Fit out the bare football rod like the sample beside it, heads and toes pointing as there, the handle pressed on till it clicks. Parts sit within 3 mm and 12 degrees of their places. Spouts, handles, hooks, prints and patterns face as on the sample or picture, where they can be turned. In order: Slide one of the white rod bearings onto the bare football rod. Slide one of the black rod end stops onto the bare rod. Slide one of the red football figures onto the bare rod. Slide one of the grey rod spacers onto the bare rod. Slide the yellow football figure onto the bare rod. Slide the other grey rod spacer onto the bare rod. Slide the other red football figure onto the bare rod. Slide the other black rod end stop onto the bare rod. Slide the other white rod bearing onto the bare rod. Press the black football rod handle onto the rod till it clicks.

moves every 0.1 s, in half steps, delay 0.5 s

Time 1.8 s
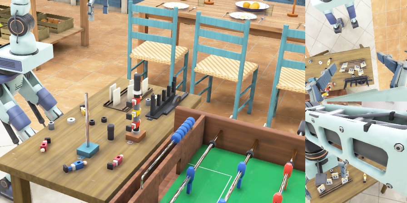C526 R442643775501600500538500593138e355570790

hold
B500499500
B501497500
B503493500
B505489500
B506486500
B506483500
B507480500
B509477500
B511474500
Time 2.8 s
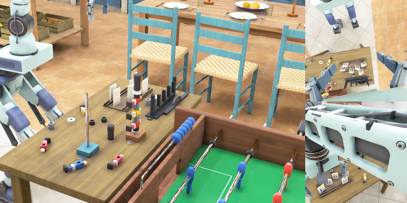C526 R442643772501600500538500593138e355570787

B511471500
B512469500
B513467500
B514465500
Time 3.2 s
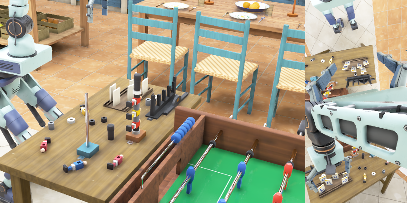C526 R442643765501600500538500593138e354570781

B514464500
B514464500
B514463500
B515461500
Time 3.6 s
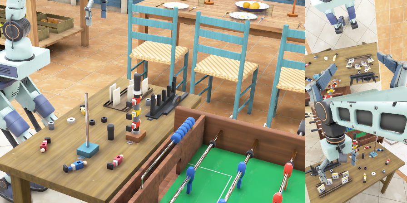C526 R441643750501600500538500593138e354570764

B515461501
B515462501
B515462500
B515462500
